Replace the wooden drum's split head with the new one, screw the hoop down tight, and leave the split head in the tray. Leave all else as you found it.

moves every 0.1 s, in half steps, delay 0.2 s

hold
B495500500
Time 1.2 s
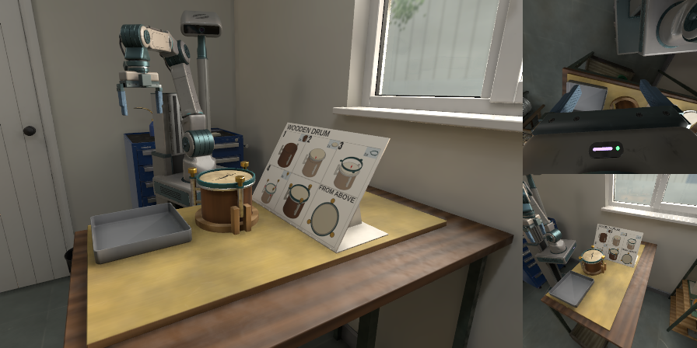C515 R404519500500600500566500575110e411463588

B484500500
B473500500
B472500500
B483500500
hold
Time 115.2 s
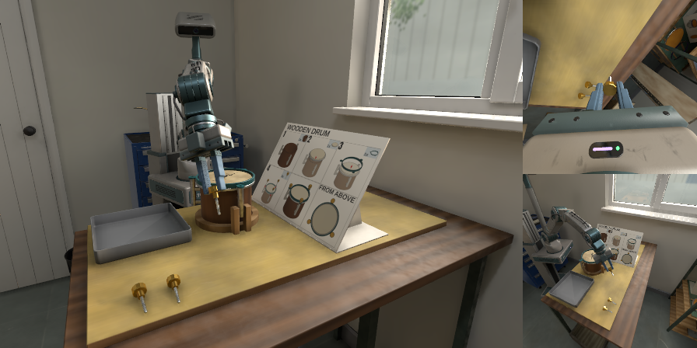C515 R475556397525586455571452448024e448492510

R490534466511584442500e510514491
R492534467512580438500
R492536467513578436500
R491536468514576432500
R492538471517574431500
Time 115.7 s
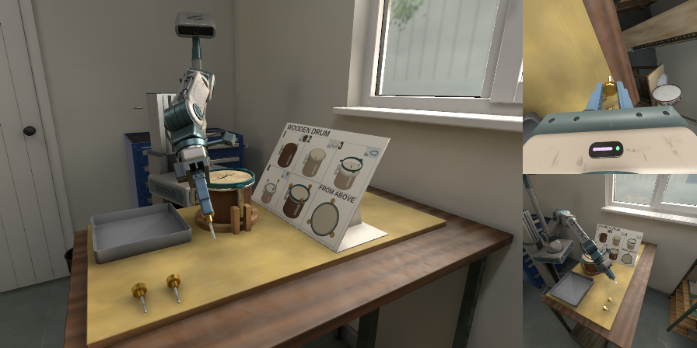C515 R473565387532575442484444418024e448496507

R492540473520572430500
R493542474521568431500
R493548475521560437500
R494552478517548448500
R494550487510528470500
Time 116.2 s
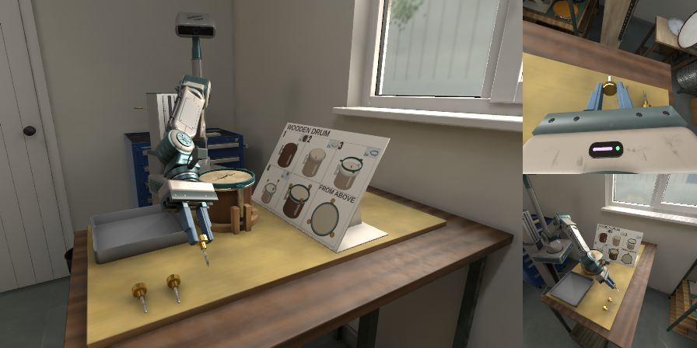C515 R471576381536566435420485441024e445503501

R497542497504510489500
R499534504
R498526506500500500500
R496522509
R494520509
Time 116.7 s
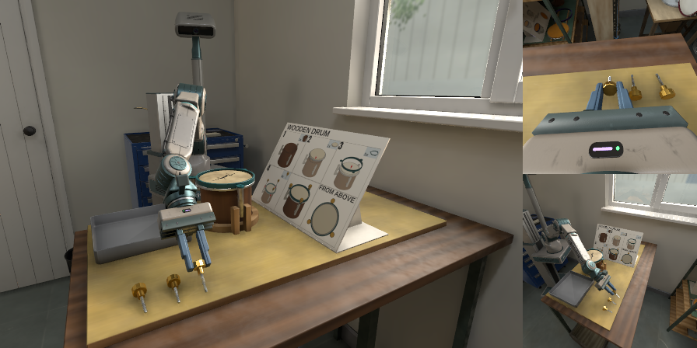C515 R470587380536564433412500452024e442507497

R495520507
R498520506500500500500
R499514504
R499510502500500500512
hold
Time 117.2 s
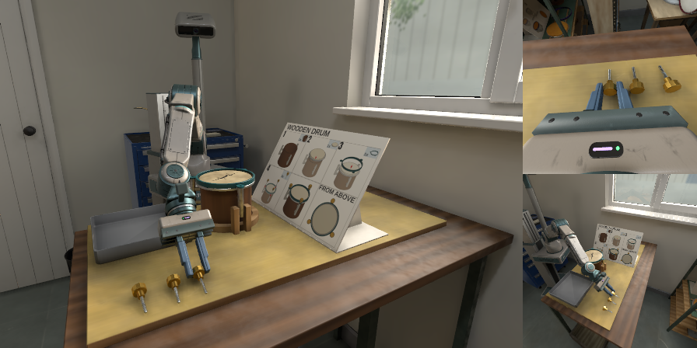C515 R469591381537564432412500452024e439507496

hold
hold
hold
R493480512
R487458527499498502500
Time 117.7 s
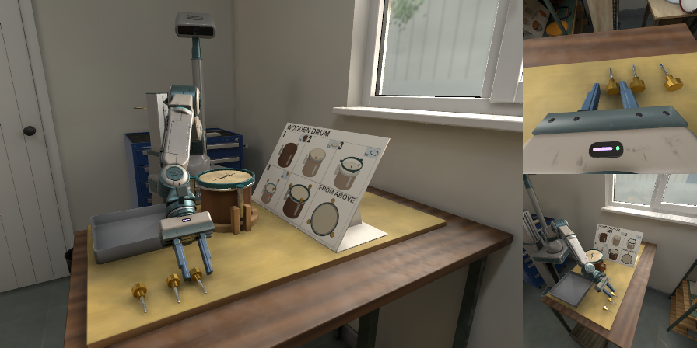C515 R469591382536564433412500452036e439508496

R489434548497488512500
R496424563496476526495
R509426573494460547500
R519436575494444562497
R526444575496434568500
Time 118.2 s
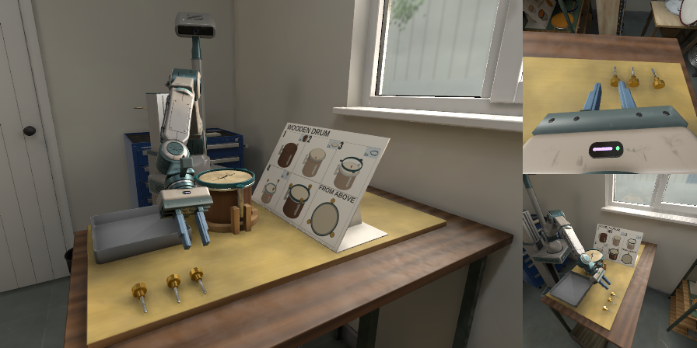C515 R468574397534570438428477434028e441491509

R525448577500430569494
R526448580502424565500
R532448580505420562500
R532450582508418559500
R535452585511414554500
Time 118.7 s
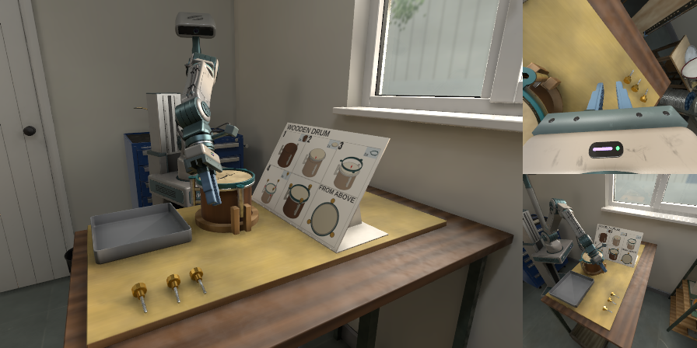C515 R476560417523588459507456410022e451481524

R536456588515412549500
R538460589516410545500
R539468589519406538500
R542474593521406532500
R542492594521406528500
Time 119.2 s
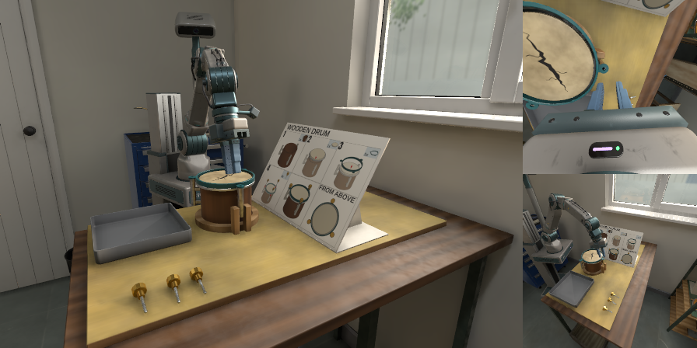C515 R485550438510598483578481441022e454476532

R544510593520410521500
R536530571514436512500
R520544541509466506500
R510540517504486501500
R505524504
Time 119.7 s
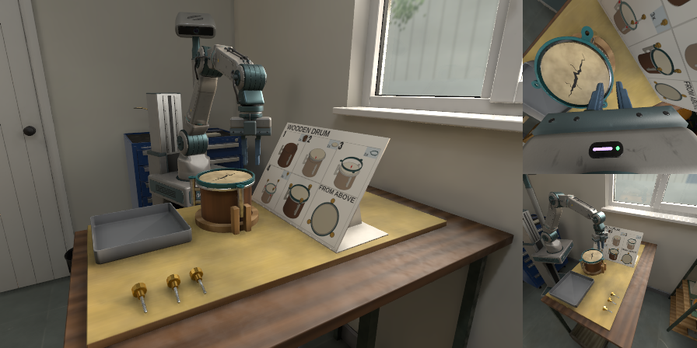C515 R494554458500600500600500500022e455475535

hold
R500502500
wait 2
R500500500
R500504500
R500510500
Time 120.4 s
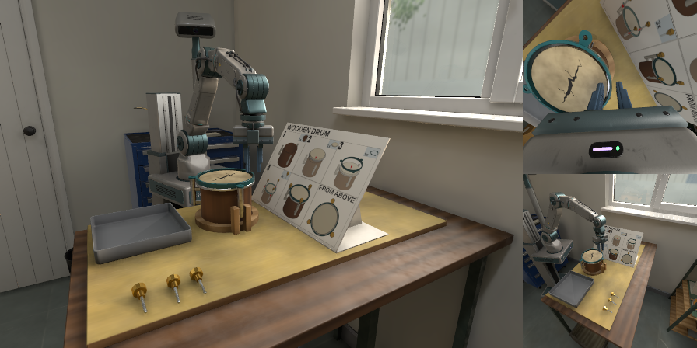C515 R495557459500600500600500502022e456475535

R500512500
R502512501
R502510501
R500508500
R500508500
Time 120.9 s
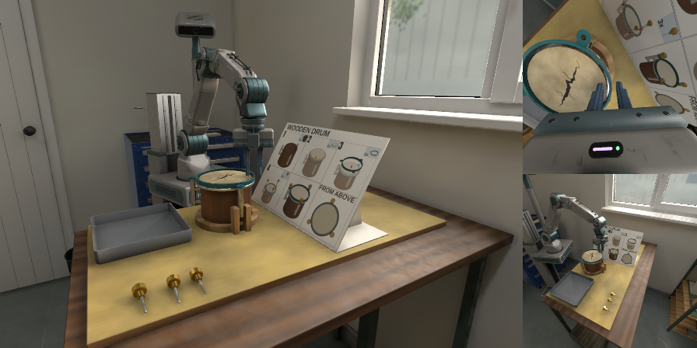C515 R495560459500600500600500502022e456476534

R500508500
R500508500
R500500500
hold
hold
hold
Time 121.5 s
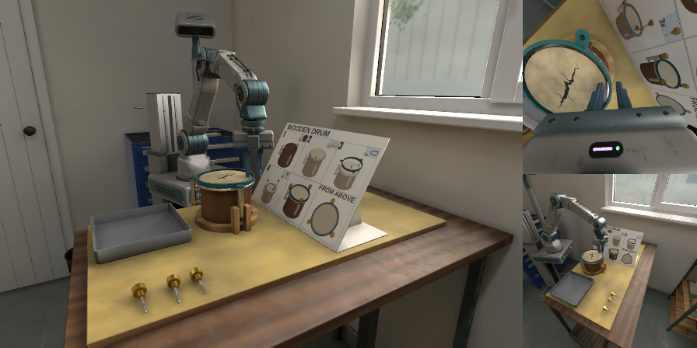C515 R495561459500600500600500502022e457476534

hold
hold
hold
R500500500500500500478
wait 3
R500498500
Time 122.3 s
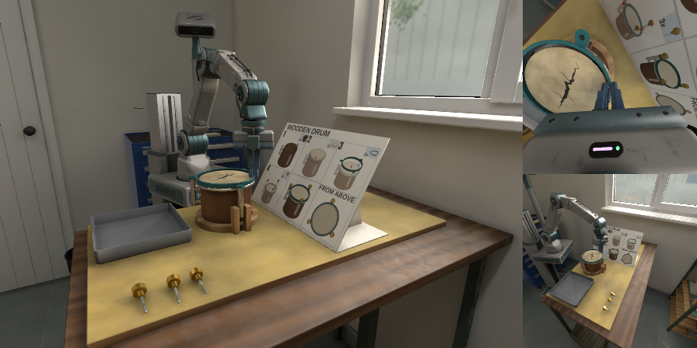C515 R495561459500600500600500502005e457476534

R500488500
R500474500
R500458500
R499450502
R500456500
R500470500
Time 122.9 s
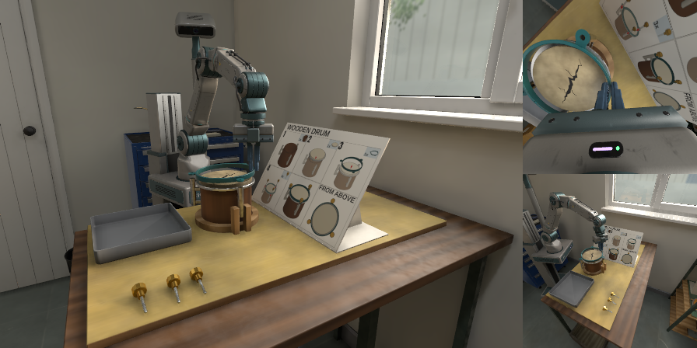C515 R495553459501600500600499502005e455475536

R498484499
hold
hold
R500500500501500503500
hold
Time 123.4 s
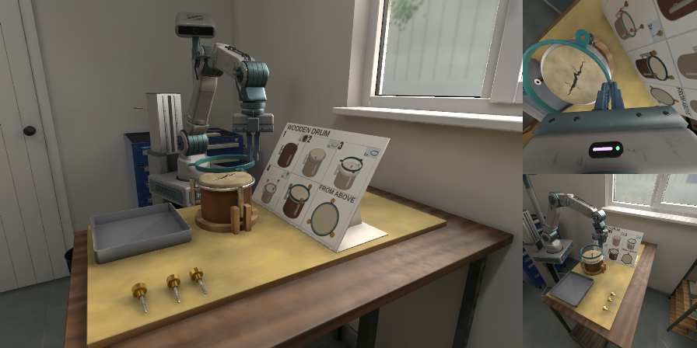C515 R495549459501600500600499502005e455474536

hold
R502476494499494502500
R505456483499482502500
R512458455500456500500
R520472428500432500500
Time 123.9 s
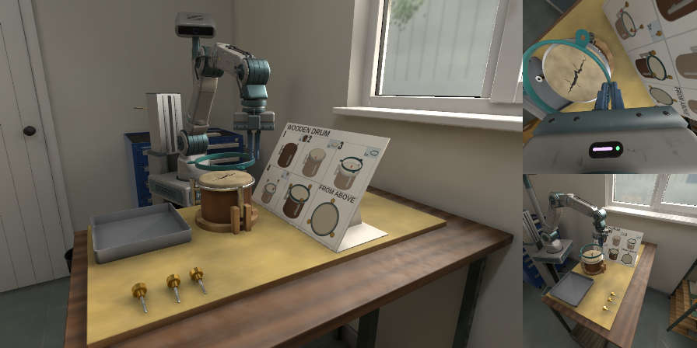C515 R496545457499600500600501508005e455475535

R526498409499416502500
R530522409499410502500
R530552420499408502500
R527574433499408502500
R520590450500408500500
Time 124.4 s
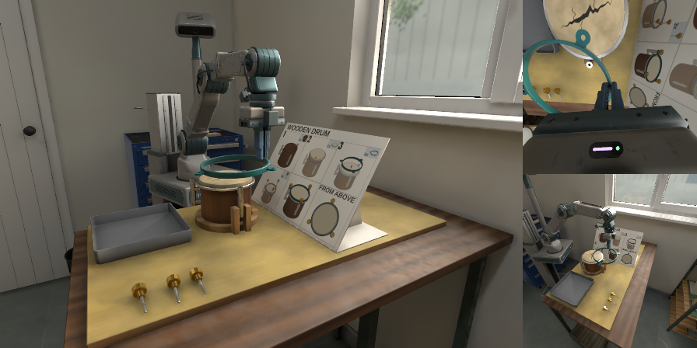C515 R503549434499600500560500580005e461495513

R517600464500410500500
R511610472497428501500
R510614480497450501500
R509604489498474499500
R505586493
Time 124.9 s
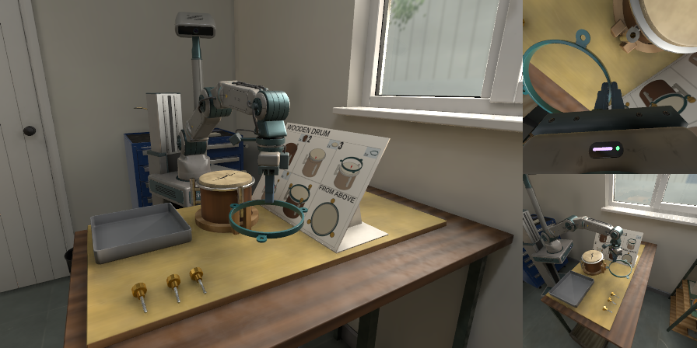C515 R507577426500600501500499600005e463511503

R501560496
R500540500
R500524500
R500516500
R500510500
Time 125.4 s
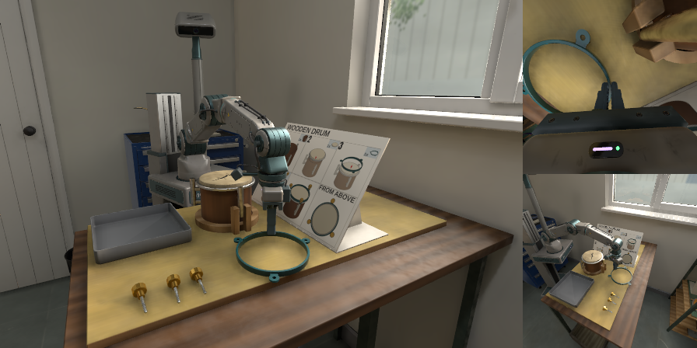C515 R507590425500600500499500600005e464515501

R500508500500500500515
hold
hold
hold
hold
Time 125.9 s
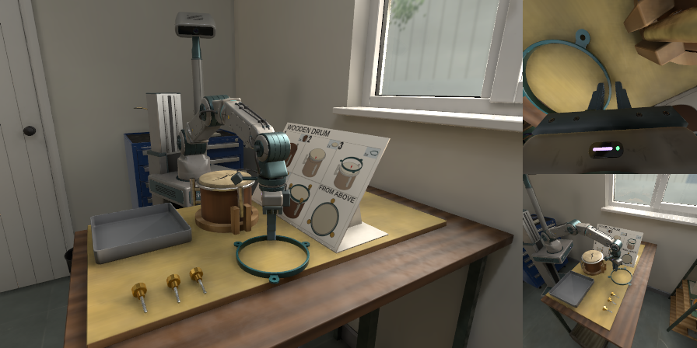C515 R507592425500600500499500600020e464516501

hold
R499478502
R496454500501502498497
R477432497504514489500
R457426494512526477500
R434436497522538461500
R420452500532544448500
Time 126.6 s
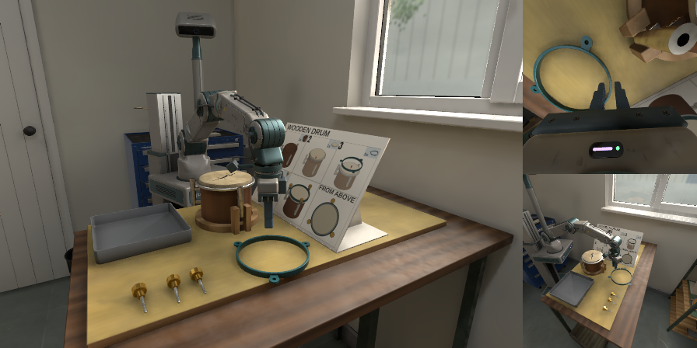C515 R501578425512599504511494599017e458509501

R412466503540546443500
R409474506545544443500
R410480513550540445500
R408480519557538445500
R407482523560532447500
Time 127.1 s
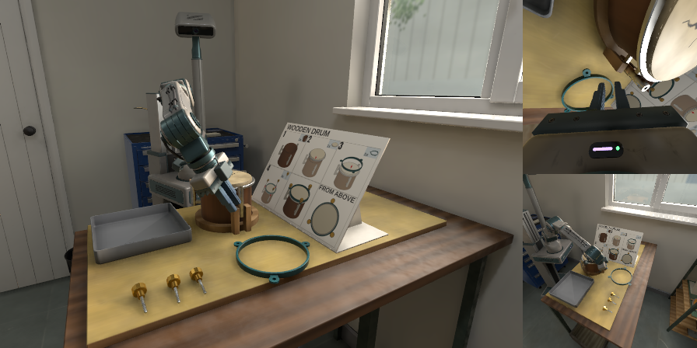C515 R480570426558578522534452581017e426504497

R404484528564528448500
R405486537568522450500
R408486547569516452500
R423488564566512460500
R443492578560506468500
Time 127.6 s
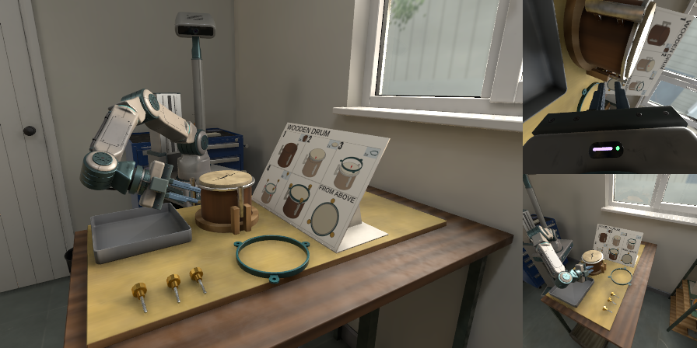C515 R455565435590525534515406530017e399515495

R483496573540502482500
R518500552518500492500
R529500529
R519502512
R507502503
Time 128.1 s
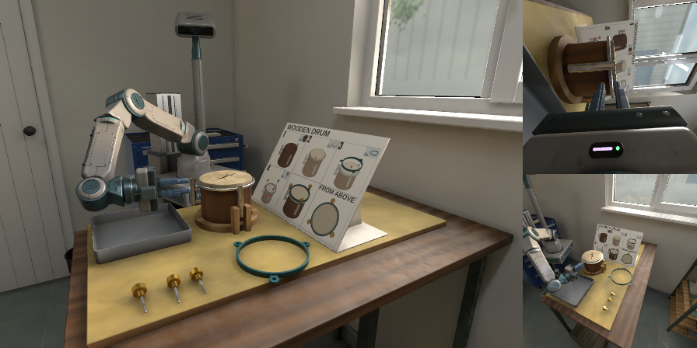C515 R452564450594500535500400500017e390511500

hold
hold
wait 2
R502496501
R506492502
R509494504
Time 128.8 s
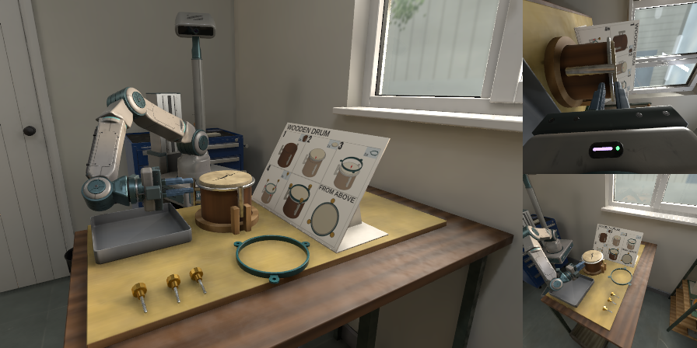C515 R453564450594500535500400500017e391511500

R514498503
R510500502
R506500502
hold
R502500501500500500483
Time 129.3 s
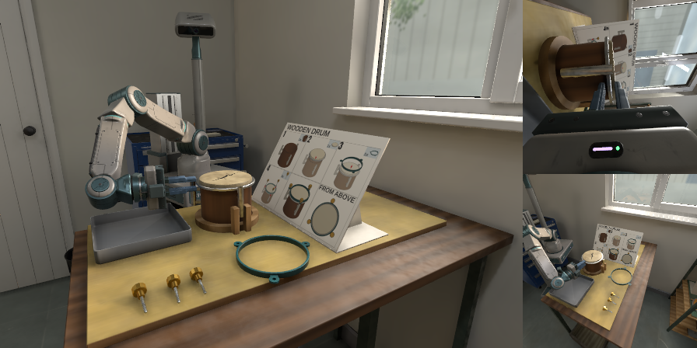C515 R455563451594500535500400500017e392510500

R500500500
hold
hold
R500494500
R500482500
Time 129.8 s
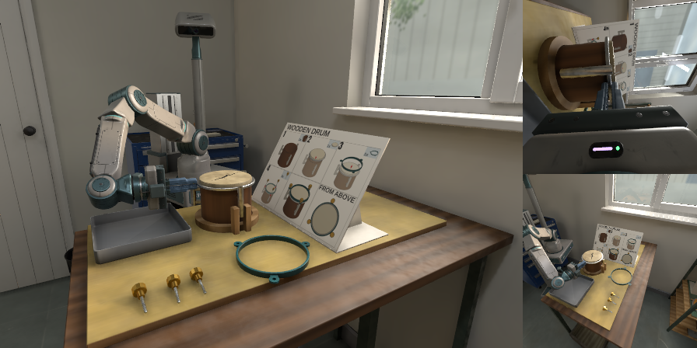C515 R455563451594500535500400500006e392510500

R502466501
R499466502
R499480502
hold
hold
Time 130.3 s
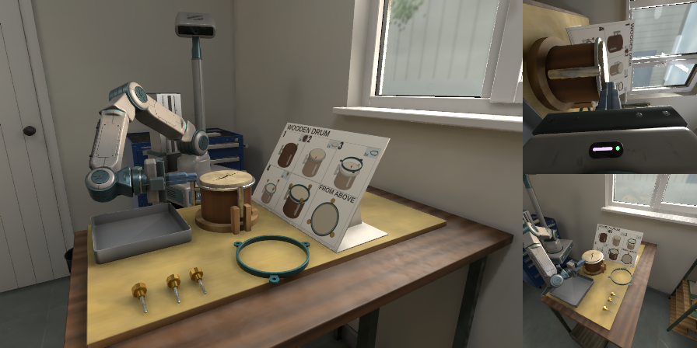C515 R455557451594500535500400500000e392506503

R493502497
R486506492500500500518
R488516493
R493522497
R498524499
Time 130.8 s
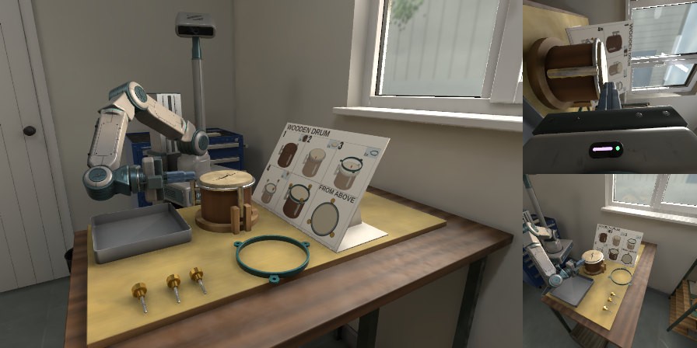C515 R453558450594500535500400500018e391508502

R500524500
R500516500
hold
hold
hold
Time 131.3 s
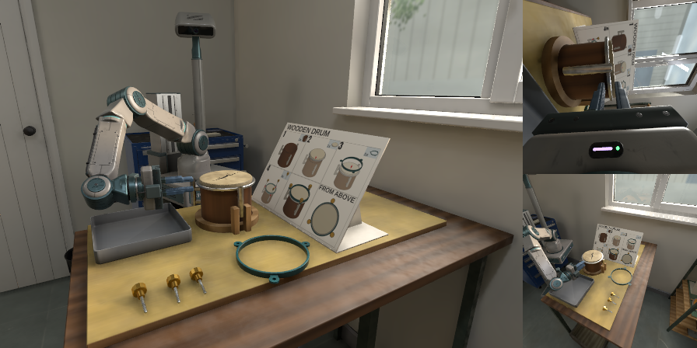C515 R453563450594500535500400500018e391511500

hold
R509498504
R517498507
R519498507
R515500506
R509500504
R506500502
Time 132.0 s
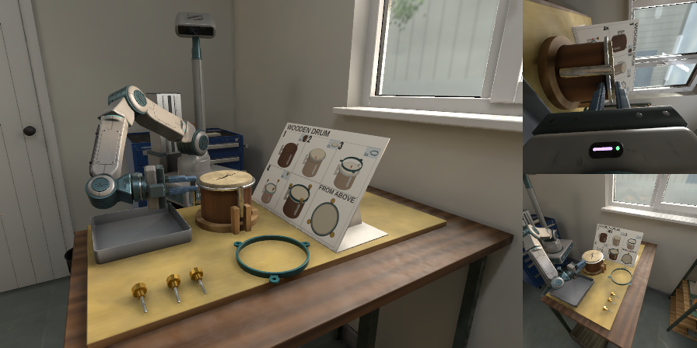C515 R456563451594500535500400500018e392510501

hold
hold
R500500500502500501482
hold
hold
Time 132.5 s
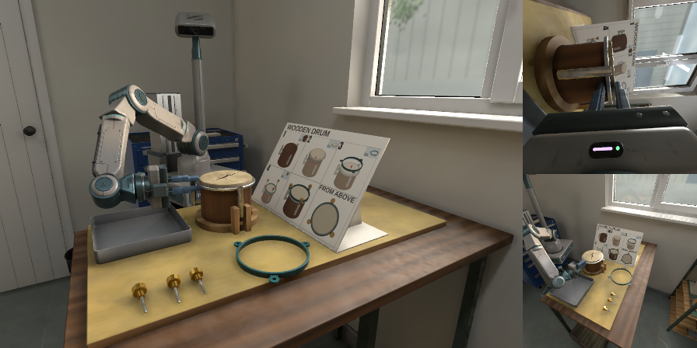C515 R457563451594500535500400500018e392509501

hold
R500498500
R500488500
R500474500
R499458502
R500448500
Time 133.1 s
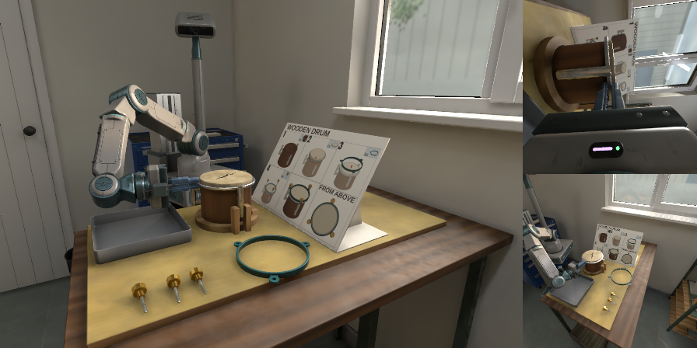C515 R457560451594500535501400499006e393508501

R500452500
R500462500
R500480500
R500492500
hold
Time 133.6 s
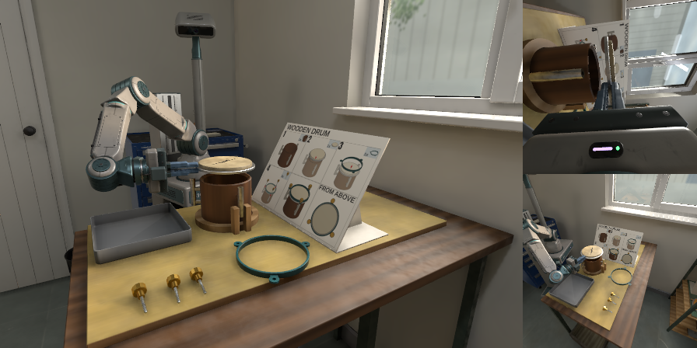C515 R457550451594500535501400500006e393502505

hold
R505478504496500500500
R507454505490500503500
R503430503471500514500
R494416498449500525500
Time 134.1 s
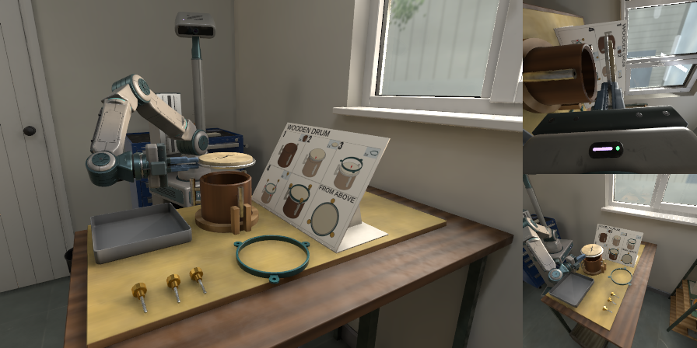C515 R457545452594502535501400503006e394499507

R481418494432496540500
R468430489424490549500
R458438481423482557500
R451444478427476563500
R443446475433472566500
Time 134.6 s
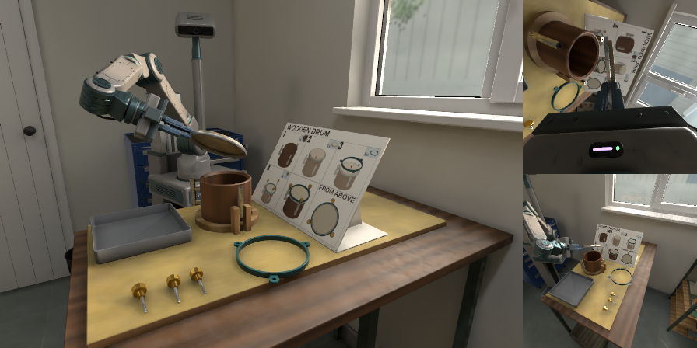C515 R451526449580555524533427559006e404480522

R436448472439466566500
R427450468448460570500
R419452465456454571500
R414456461466450573500
R410466455477448573500
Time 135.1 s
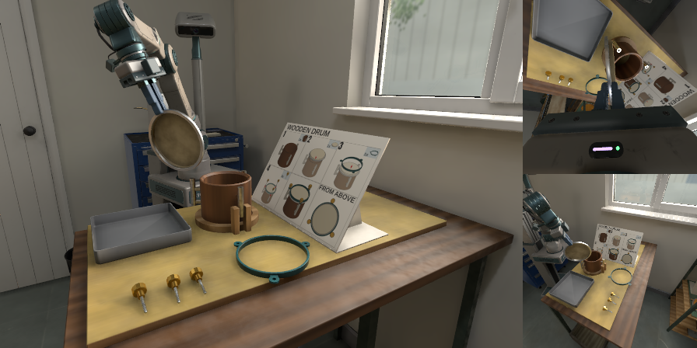C515 R433512442526597500530492595006e415474528

R411494449490446574500
R418524445502446576500
R447558455515446575500
R479584468526446573500
R504596480540450568500
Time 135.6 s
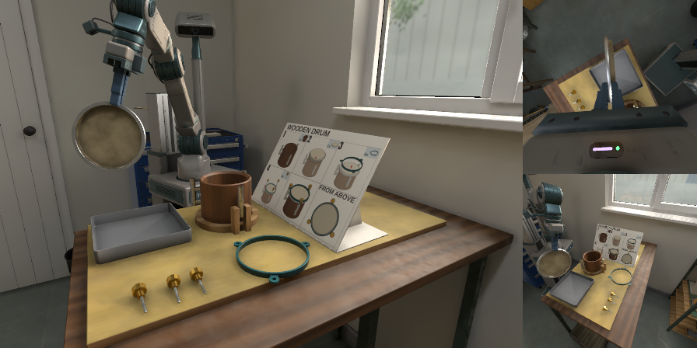C515 R411515429457590491474498597006e423478520

R522598489550454563500
R534598496562460555500
R540594501570468550500
R545590505578474542500
R549588507582480533500
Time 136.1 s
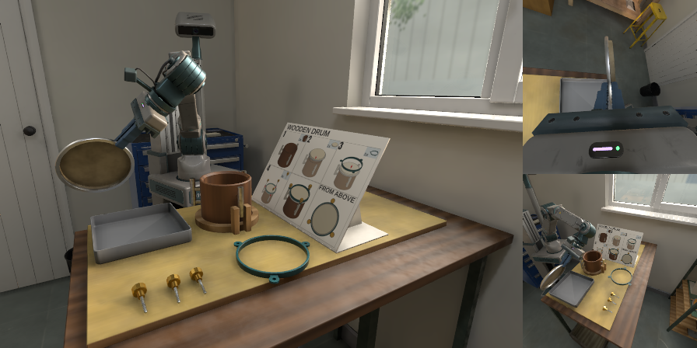C515 R418540427418558506458434562006e437491508

R555592509577484523500e567606445
R556592510568488514500e570602461
R552578510545494507500e553582476
R538560507522498505500
R517538505
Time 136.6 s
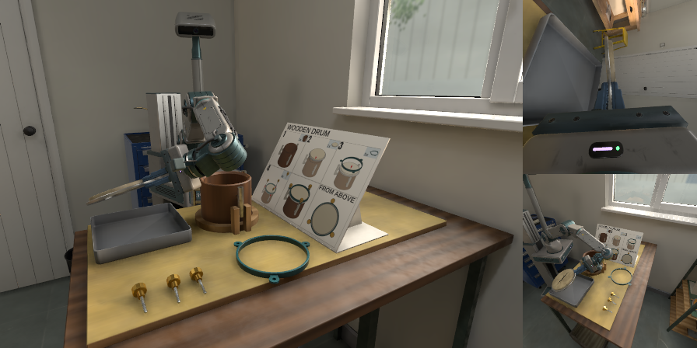C515 R432562429409535523466406510006e454517496

R506522502
R500508500
R498504499
hold
hold
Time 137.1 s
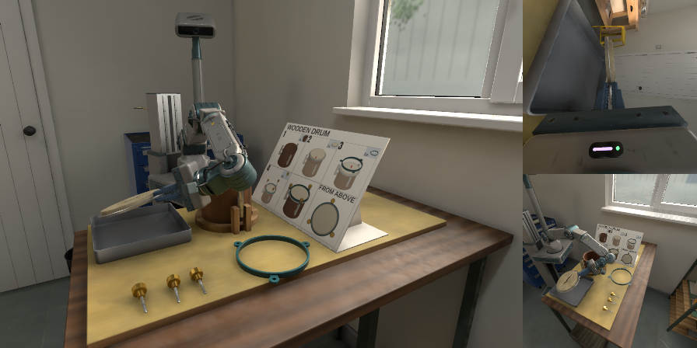C515 R433566430409534524467406509006e456521495

hold
R505506493500506496500
R510518487499510491500
R508532490499508493500
R503540497
R500532500
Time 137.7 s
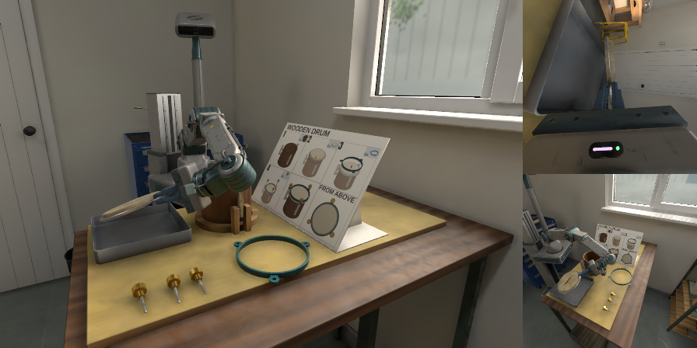C515 R435570428412539528463408511006e456528492

R500524500
R499514502
R500506500500500500534
R500502500
hold
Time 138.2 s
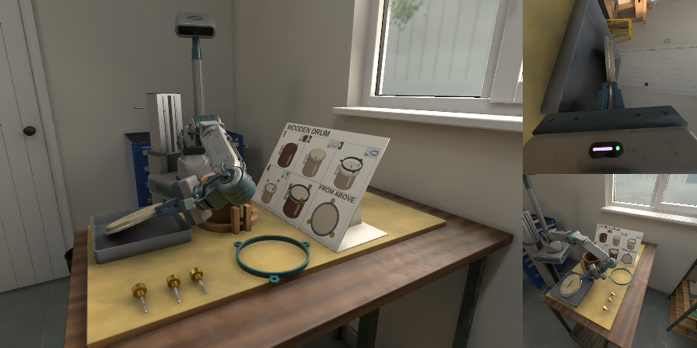C515 R435576428412539528463408512006e456531491

hold
R500500500499500497500
R498504499496500488500
R496508500493500475500
R496518500489500463500
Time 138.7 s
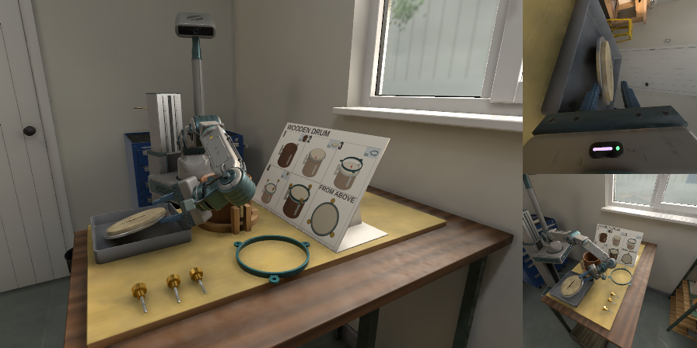C515 R435576428413540528462408512040e455529491

R500530500486500454500
R502534501485500453500
R500530500486500455500
R500524500489500463500
R503518499492500473500
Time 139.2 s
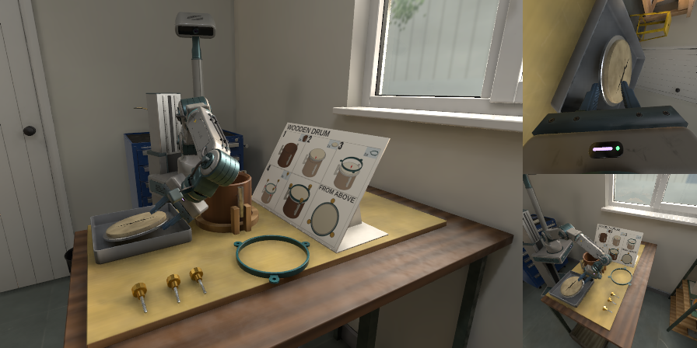C515 R434584428436574520429433522040e443512495

R507510499
R512502498
hold
R503500499
hold
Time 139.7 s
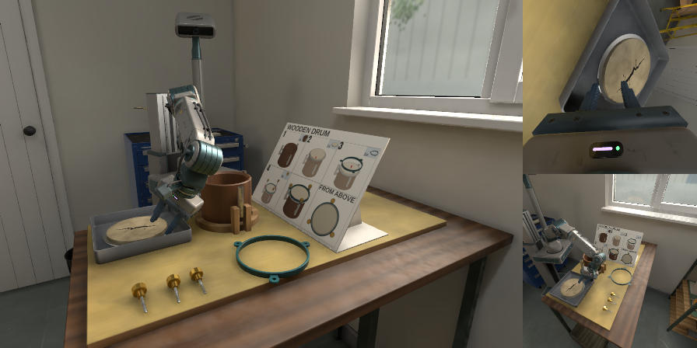C515 R436586428445582518422443525040e439509496

hold
R508478497
R519450497
R534422496498500499500
R547406502496502499500
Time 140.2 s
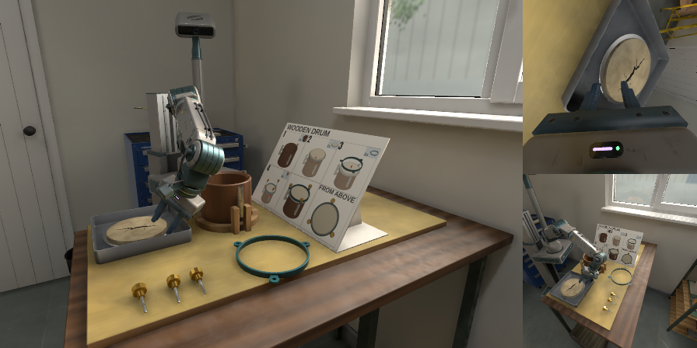C515 R437583427445582518422443525040e440508496

R559400515491504496500
R572404531487504495494
R578412547481506493500
R582422555477508488496
R580428563472510484500
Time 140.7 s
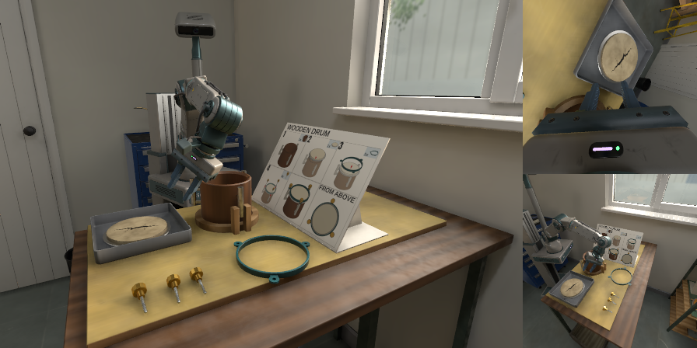C515 R454556432449585511421449533034e446497505

R580430569468510483497
R580434573467510480500
R581438578466508478496
R578440579467508476500
R577440583467508476497
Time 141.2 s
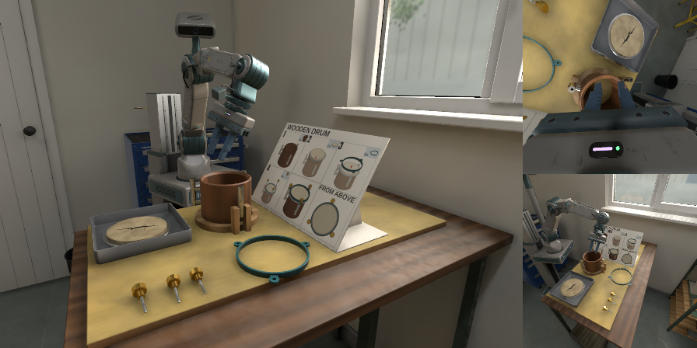C515 R474540449462592491418471550025e445475529

R574442584467510476500
R575444586469508476497
R574446588469508475500
R574450588470508473495
R574454590470508473500
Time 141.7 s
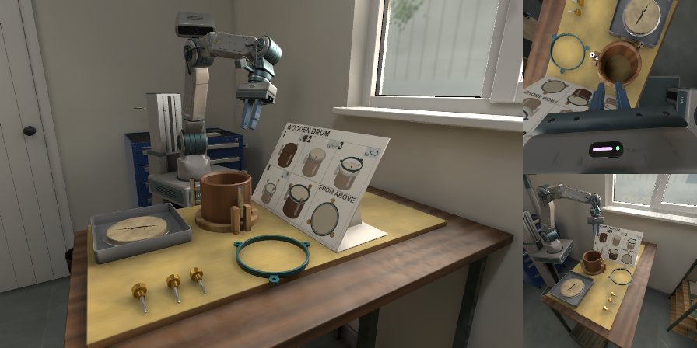C515 R495524471480591464420507560019e441463555

R575458593470508473500
R578466594471508471500
R580476597471506471500
R580490597471506471500
R580502595472506469500
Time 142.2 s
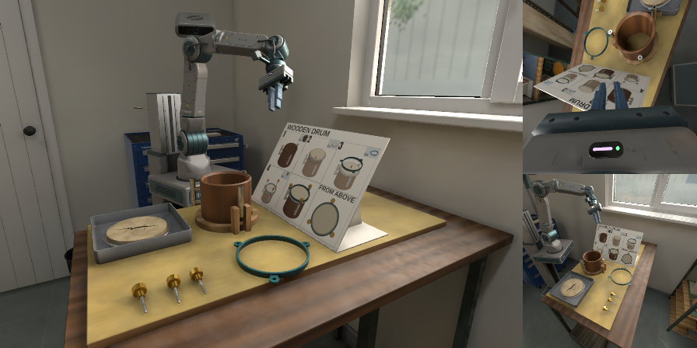C515 R515513496499580440431543559014e436460571

R582520591473506470500
R582536585473504470500
R579554577474504468500
R570568572474504468500
R565580563474502468500
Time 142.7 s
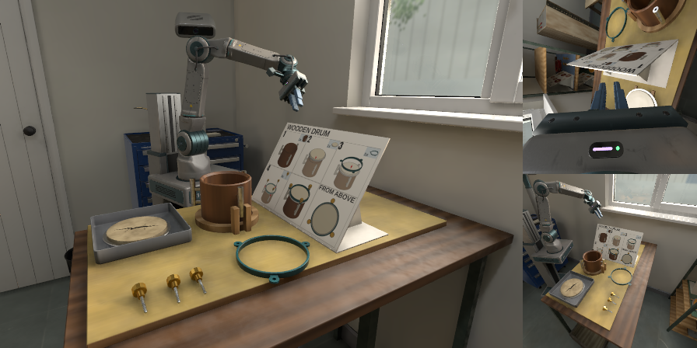C515 R539519522516557419452576544014e445461571

R561590553475500466500e601536474
R554600543475500466500
R547606538479500468500
R540612534482500471500
R533616526486500475500
